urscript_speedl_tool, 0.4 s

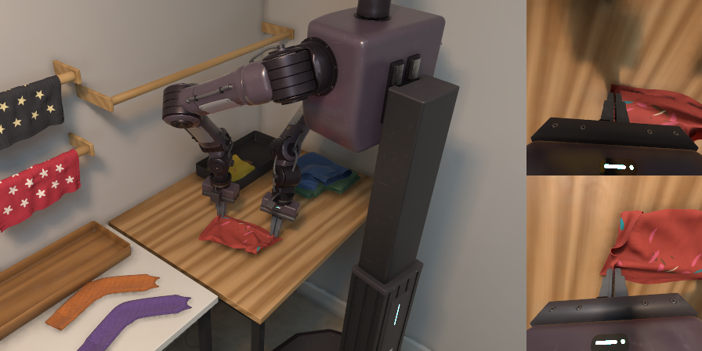R 62 993 1208, -14 99 -6, -92 -11 38, 3. L -112 994 1303, 0 100 7, 93 3 -37, 2. Base. Camera 1822, 1 54 84, 100 -3 0

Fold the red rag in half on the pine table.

speedl(in_tool([0.003, 0.001, 0.000, 0.00, 0.00, 0.00]), a=5) # right
rq_move(243) # right
speedl(in_tool([-0.001, -0.003, 0.003, 0.00, 0.00, 0.00]), a=5) # left
rq_move(255) # left
set_base([0.000, 0.000, 0.000])
